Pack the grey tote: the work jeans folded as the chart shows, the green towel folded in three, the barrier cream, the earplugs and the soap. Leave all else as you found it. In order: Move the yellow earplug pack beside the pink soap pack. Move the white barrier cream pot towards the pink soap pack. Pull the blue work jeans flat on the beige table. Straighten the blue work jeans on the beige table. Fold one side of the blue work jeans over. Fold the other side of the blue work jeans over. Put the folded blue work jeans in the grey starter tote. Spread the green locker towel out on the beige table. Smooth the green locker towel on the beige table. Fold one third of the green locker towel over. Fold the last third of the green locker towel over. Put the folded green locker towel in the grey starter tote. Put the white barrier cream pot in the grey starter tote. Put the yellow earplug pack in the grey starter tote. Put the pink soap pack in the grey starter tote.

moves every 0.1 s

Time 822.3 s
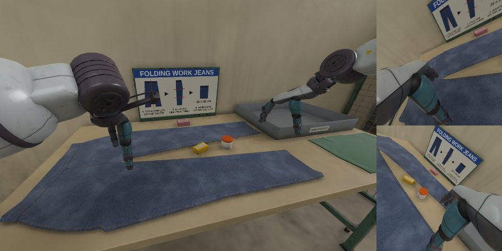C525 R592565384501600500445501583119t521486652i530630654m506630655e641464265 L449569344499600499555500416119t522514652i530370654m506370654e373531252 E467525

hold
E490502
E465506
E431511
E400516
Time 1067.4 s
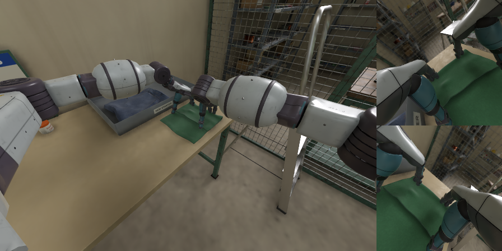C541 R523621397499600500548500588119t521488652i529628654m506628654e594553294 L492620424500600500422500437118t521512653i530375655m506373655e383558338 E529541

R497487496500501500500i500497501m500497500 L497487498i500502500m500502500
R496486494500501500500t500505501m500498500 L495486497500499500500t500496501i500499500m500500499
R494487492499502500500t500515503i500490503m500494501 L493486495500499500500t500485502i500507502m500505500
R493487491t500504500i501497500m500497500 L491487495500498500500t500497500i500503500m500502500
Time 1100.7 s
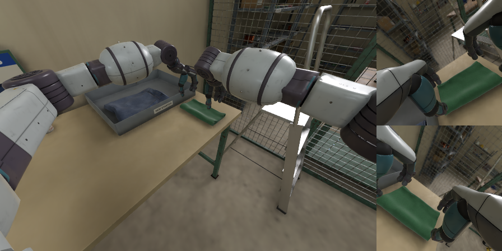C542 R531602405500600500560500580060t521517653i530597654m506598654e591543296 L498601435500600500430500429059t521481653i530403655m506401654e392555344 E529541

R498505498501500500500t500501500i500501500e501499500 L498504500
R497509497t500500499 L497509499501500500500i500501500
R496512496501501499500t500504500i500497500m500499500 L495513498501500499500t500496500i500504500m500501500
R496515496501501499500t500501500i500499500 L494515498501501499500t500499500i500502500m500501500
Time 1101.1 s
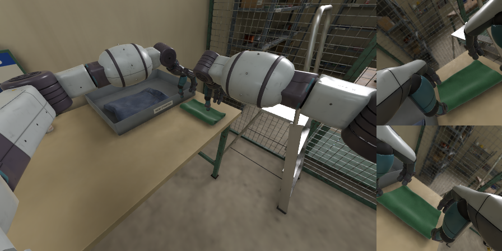C542 R530605403501600501560499580058t521518653i530597654m506598654e591544295 L497604435501600501430501429058t521481653i530404655m506402654e391556343 E529541

R495517495502501499500t500502500i500499500 L494516497501501499500t500497500i500502500m500501500e492503495
R495519495502500499500t500510499i500494499m500496499 L496517497502501498500t500490499i500506499m500504499e491501495
R496518496502500499500t500501500i500499500m500499500 L496518498t500498500i500502500m500503500e492504495
R498519497501501499500t500502500i500497500m500496500 L496519499501500499500t500498500i500502500m500505500
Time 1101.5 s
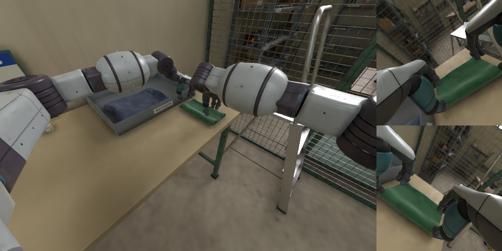C541 R528612402502600504561496579048t522525653i530592654m506595654e591548295 L495611434503600503429504430046t522474653i530409654m506406654e387557341 E529541

R498518499501501499500t500501500m500500501 L497518499501501499500t500498500i500502500m500501500
R498519499501501499500t501511499i500493500m500497500 L498518499501501499500t499500500i500501500
R499518499501500499500t500501500i500499500e498507500 L499519500t500499500i500501500m500501500
R500517500t500503500i500497500m500497500e498507500 L500517500t500501500i500499500
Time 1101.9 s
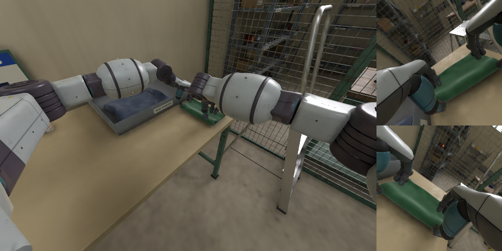C542 R528620401504600505561494579040t522530652i530589654m506593654e591552295 L494619433504600504428506431046t521474653i530410654m506407654e387560340 E529541

R501516500t499495501i500503500m500499500e499506500 L501516500t500501500
R500514500 L500514500
R500509501 L500510500
R500505500 L500504500
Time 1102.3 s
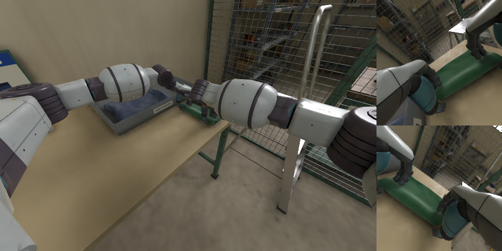C542 R528625401504600505561494579045t521525653i530591654m506591654e590554295 L494624433504600504428506431046t521475653i530409654m506409654e387562339 E529541

L500502500
hold
R500500500
hold
R500501500 L500501500
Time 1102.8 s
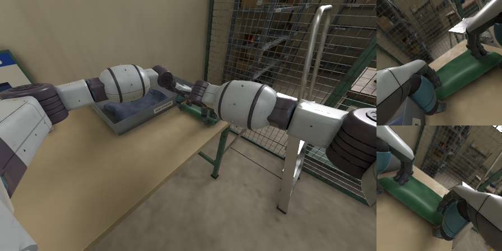C542 R528626401504600505561494579046t521525653i530591654m506591654e590555295 L494625434504600504428506431046t521475653i530409654m506409654e387563340 E529541

R500502500 L500502500
R500503501 L500503500
R500504501 L500504500
R500504500 L500504500
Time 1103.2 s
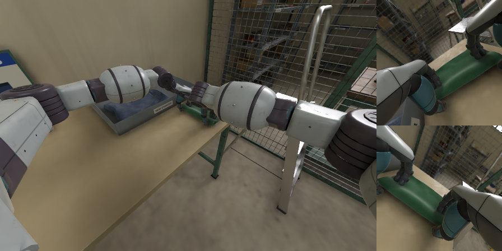C541 R528627401504600505561494579046t521525653i530591654m506591654e590556295 L494626434504600504428506431046t521475653i530409654m506409654e387563340 E529541

R500504500 L500504500
R501504500 L500504500
hold
Lm500500501
R500502500m499500501 L500503500
R500503501
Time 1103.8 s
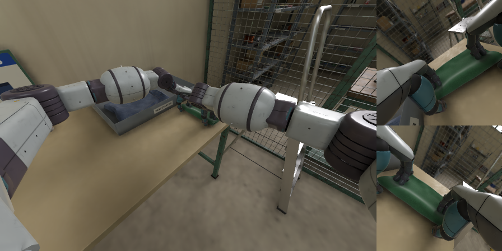C541 R528628401504600505561493579046t521525653i530591654m506591654e590556296 L494627434504600505428506431046t521475653i530409654m506409654e387564340 E529541

L500504500
Ri501500501 Lm499499500
R500503500
Rm500501500
Li500500501m500499501
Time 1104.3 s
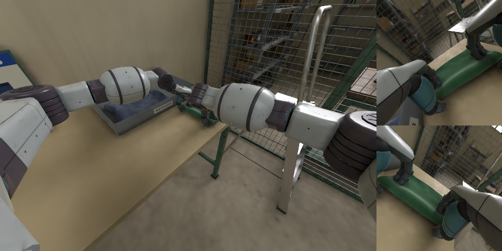C541 R528628401504600506561493579046t521525653i530591655m506591654e590557296 L494627434504600505428506431046t521475653i530409655m505409654e387564340 E529541

hold
R501503501t500501500i500497500 L501504501500500500500
R501503502500500500500t500506499i500495499m500498500 L501504502500500499500t501495500i500503500m500502500
R501504502501500499500t500502500i500497499m500499500 L501504502500500499500t500499500
R501504502t500503500i500497499m500496500 L502504502t500499500i500503499
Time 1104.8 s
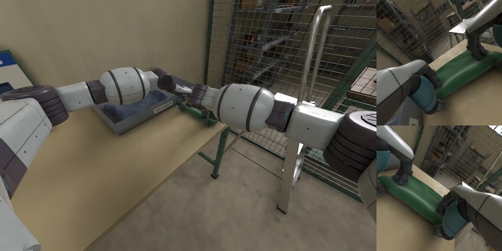C541 R528629402505600507561491579040t521528653i530588654m506589654e589557296 L495627434506600506428508431041t521473653i529412655m506411654e387564339 E529541

R501503502t500503500i500496500m500496500 L502504502500500500500t500492499i500508499m500503500
R502502503500500500500t500504500 L502504502500500499500t500499500i500502500m500500501
Rt500504500i500496500m500496500 L502504502t500497500i500503500m500503501
R501503502500500500500t500501500i500499500m500500501 L501503502t500498500i500502500m500500501
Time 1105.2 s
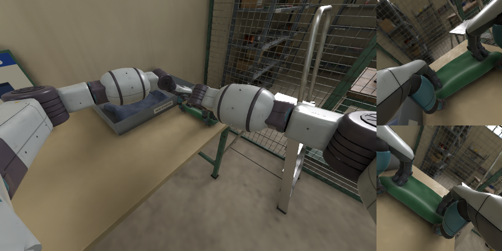C541 R529628403506600507561491579032t522532653i530584654m506585654e589557296 L496627435507600506429510431034t521470653i529416654m506415654e387565340 E529541

R501503502501500500500t501512497i500492498m500497499 L502504502500500500500t501484497i500510498m500504499
R502504502501500499500t502525493i499484496m500493498 L502504502t503472492i500518495m500508497
R502503502t503531489i499479494m500490497 L502504502501500499500t503470490i500521493m500510497
R501503502501500499500m500491498 L501504502t502477491i500517494m501509498
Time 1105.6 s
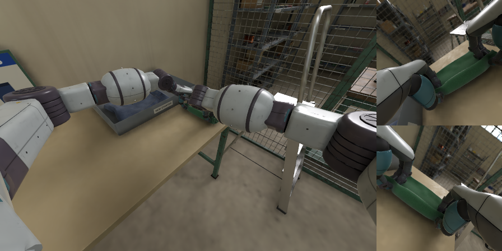C541 R529629403507599509561489578008t523548649i529575652m506579652e589557296 L496627436508599508429511431007t523451649i530426652m506422652e387565340 E529541

R501503502t501518493i500485495m500493498 L501504502501500499500i500515495m501506499
R501503502501500499500i500485495m500494499 L501504502t501483493i500515495m500506499
R501503502t501519493i500484495m501493499 L501504502501500499500t501482493i499516495m500506499
R501503502501500499500t501520492i500483494m501493498 L501505502t501481493i499517495m500507499
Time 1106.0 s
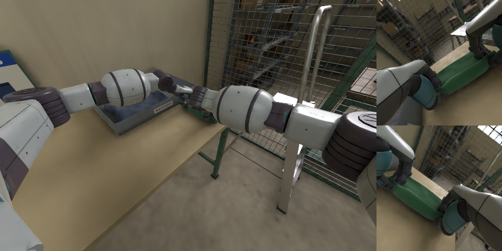C541 R530629404508599510561487578005t524549649i529574653m506575652e589557296 L497627436509599509429513431004t524451649i530427653m506425652e387565340 E529541

R501504502i500482494m501492498 L501505501500500499500t501480492i499518494m500507498
Rt501521492i500481494 Lt502478492i500519493m500507498
Ri500481493 Li500519493m500507498
Rt501523491i499481493m500492497 Lt502477491m501508498
R500504501t501524490i499480492m500491497 Lt502476490i499520492
Li499521492m501509497
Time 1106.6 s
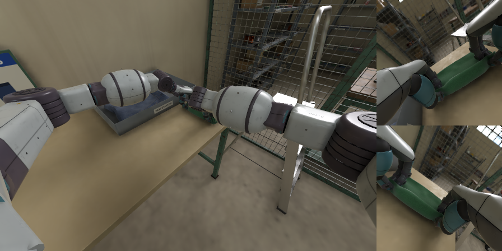C541 R530629404509599511561485578003t524549650i529573654m506573653e589557296 L497627437511599510429514431003t524451650i530428654m506427653e387566340 E529541

L500505501
hold
Lt501475489
Ri499479492 Lt501474489i498521491m500509496
R500503501
hold
R501504501t501525490m500491497 L500505501
hold
Rm500491496
Rt502526489i500478491m501490496
hold
R501502501 L500503501500500500500
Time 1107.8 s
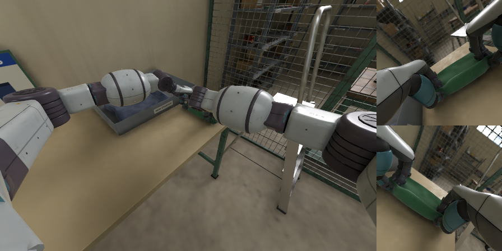C541 R530628404509599511561485578003t525549651i531573654m506572654e589557296 L497627437511599510429514431002t524451651i531428654m506428653e387566340 E529541

R501498502501500500500 L501499502501500499500
R502492503502500499500 L502493503
R504485504502500498500 L503486503502499498500
R504480504503500498500 L504480503503499497500i498522491
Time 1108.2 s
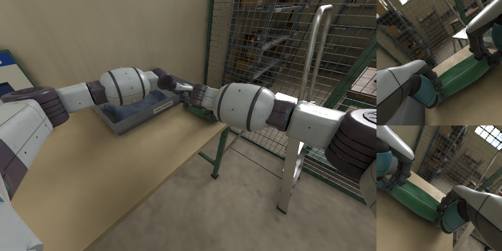C542 R531625405510599513561483578002t525550651i531573654m507572654e590555295 L498624437512599512429517431002t524451651i531428654m506429653e387565339 E529541

R503477503503500498500i498478491e504485499 L502478503503500497500
R502475502503500497500e502483500 L502477502503500497500
R501475501503500497500e502484500 L501477502503500497500t502474489
R500476501503500498500e502487500 L501476501503500497500
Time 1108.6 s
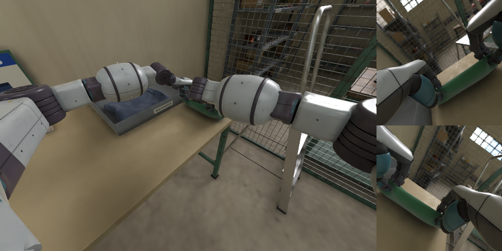C542 R532614406514597519560477577002t524550651i531573655m507572654e591550296 L499613439517597517431524432001t523451651i528428654m506429653e385563338 E529541

R501476501503500498500t501526489e502487500 L501476500502500497500m501508497
R501475500502500498500e501486500 L501475500502500497500i501523491
R500475500502500498500e502486499 L500475501502500498500
R500476500502500498500i498477491e501487500 L500475500502500498500t502473488m500509496
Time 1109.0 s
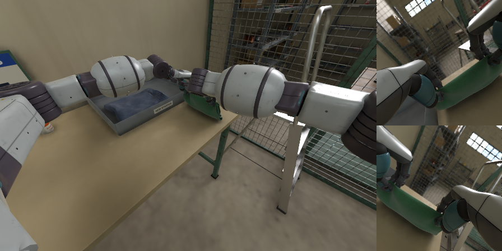C542 R533605407516596522559473576002t524550651i531573655m507572654e591544296 L499604439520596519432528433002t524451651i531429655m506429654e383561338 E529541

R500477500502500498500m500490495e502487499 L500476500502500498500
R500475500e500486500 L500475500i498523490m500509496
R499475499501500499500t502526488i501476490m500489495e501487499 L499475500
R499475498e501487499 L499476498m501509496
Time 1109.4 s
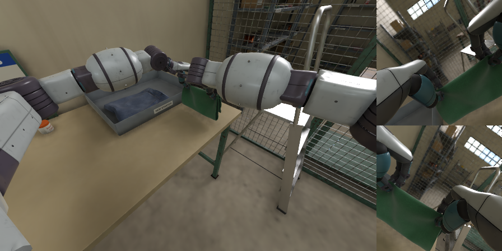C542 R533594407518595524558470575002t524550651i530573655m506572654e592538295 L499593439522595521432530433001t525451651i532429655m506430653e382558338 E529541

R498476497e501487499 L498476497
R497477497t501527488e499487500 L497476497
R497480497t501527488e500488499 L496480497t501472488
R497483498 L497483498
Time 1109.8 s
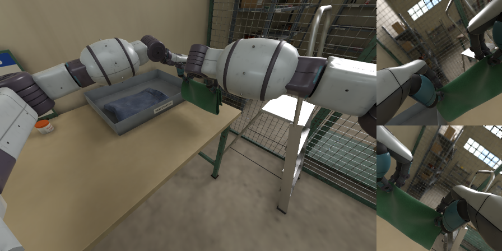C542 R532584405519595524558470575002t524550651i531573655m505571654e592533295 L498583438522595521432530433001t525451651i532429655m506430653e381555337 E529541

R498488498 L498488498
R499493499 L499493499
Li497524490
hold
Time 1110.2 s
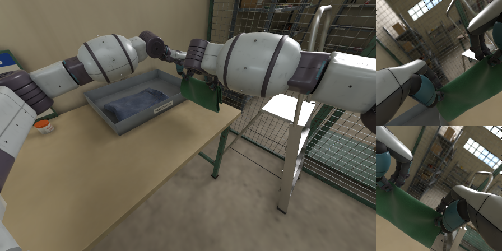C542 R531582405519595524558470575002t524550651i531573655m505571654e592532295 L498581437521595521432530433001t524451652i529428655m506431653e381554337 E529541

hold
hold
hold
Lt503471488
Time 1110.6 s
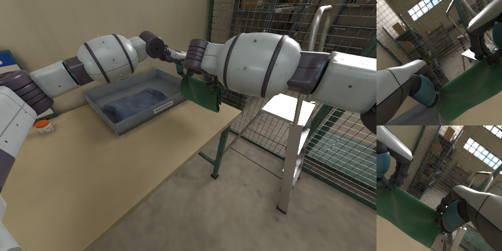C542 R531582405519595524558470575002t525550651i531573655m505571654e592532295 L498581437522595521432530433001t523451652i527428655m506431653e381554337 E529541

hold
Lt503471487m501509496
Li502525490
hold
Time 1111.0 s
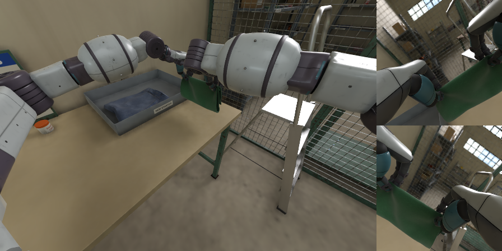C542 R531582405519595524558470575002t525550651i531573655m505571654e592532295 L498581437522595521432530433000t523451652i525428655m506431653e381554337 E529541

hold
hold
hold
hold
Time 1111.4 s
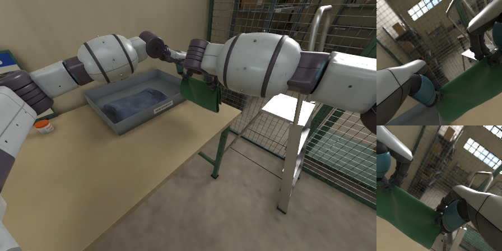C542 R531582405519595524558470575002t525550651i531573655m505571654e592532295 L498581437522595521432530433000t522451652i524428655m506432653e381554337 E529541

Li505526490
hold
Li501526489m500510495
Lt498469486
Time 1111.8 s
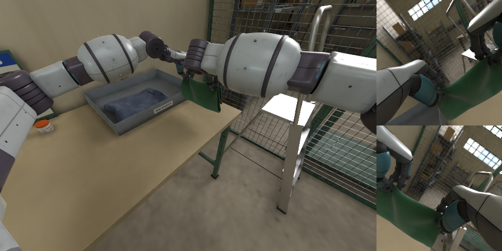C542 R531582405519595524558470575001t525550651i531573655m505571654e592532295 L498581437522595521432530433000t529452652i539431655m506435652e381554337 E529541

Li490523490m500507497
hold
Li493524489
Li499527489
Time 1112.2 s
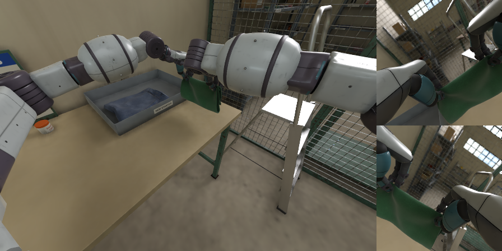C542 R531582405519595524558470575001t525550651i531573655m505571654e592532295 L498581437522595521432530433000t526451652i530428656m506436652e381554337 E529541

hold
Lt499469486
Lm501506497
Li493525489
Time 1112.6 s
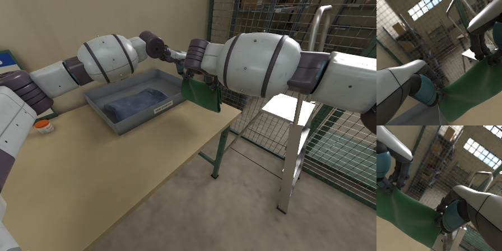C542 R531582405519595524558470575001t525550651i531573655m505571654e592532295 L498581437522595521432530433000t528451653i536430656m506436652e381554337 E529541

Lm500507497
Li496526488
hold
Lt501468486
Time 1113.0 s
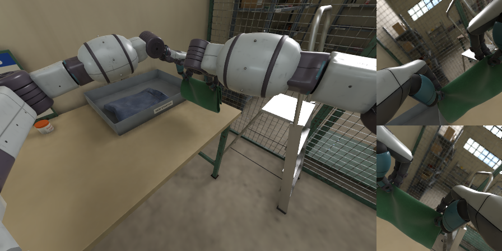C542 R531582405519595524558470575001t525550651i531573655m505571654e592532295 L498581437522595521432530433000t525451653i526429656m505437652e381554337 E529541

hold
hold
Li503528488
hold
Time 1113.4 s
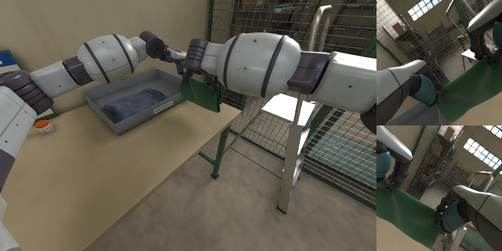C542 R531582405519595524558470575001t525550651i531573655m505571654e592532295 L498581437522595521432530433000t527451653i528429656m505437652e381554337 E529541

hold
hold
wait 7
R498494498499500501500 L499494498499500501500
R496488496497500502500 L497489496498501502500
